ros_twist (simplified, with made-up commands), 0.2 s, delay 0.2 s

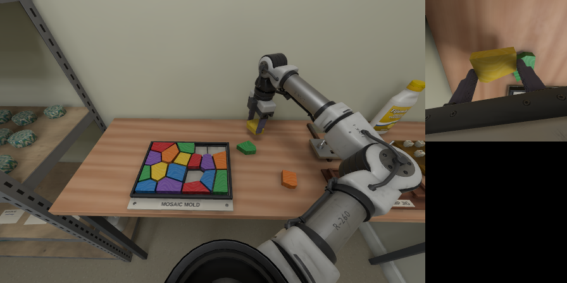R 785 -51 84, -1 6 -100, -91 -42 -2, 68. Base. Camera 250 15 502, 69 13 -71, 19 -98 0

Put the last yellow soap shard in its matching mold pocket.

twist: {linear: {x: -0.118, y: 0.140, z: 0.001}, angular: {x: -0.02, y: 0.09, z: 1.51}}
gripper: {position: 0.064}
cmd_vel: {linear: {x: 0.000, y: 0.000}, angular: {z: 0.00}}
